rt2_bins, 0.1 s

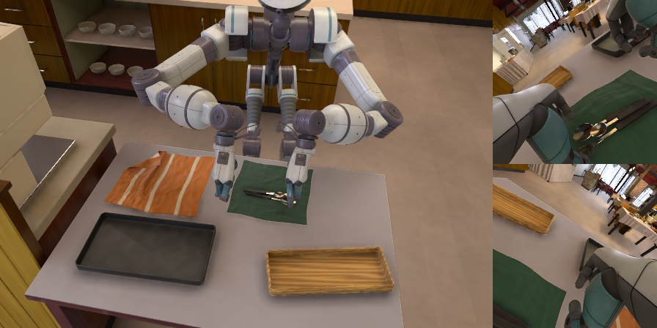R 881 -200 67, -5 2 -100, 98 -20 -5, 13, tips 24 35 133, 26 82 136, 9 54 93. L 854 21 39, 0 0 -100, -98 17 0, 48, tips 22 -11 153, 21 -105 154, 9 -54 92. Base. Camera 1760 -144 997, -74 0 -67, -1 100 2

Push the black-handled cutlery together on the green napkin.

0 128 128 128 128 128 128 226 128 128 128 128 128 128 128 128 128 127 128 125 128 128 128 152 128 128 128 128 128 128 128 128 128 128 128 128
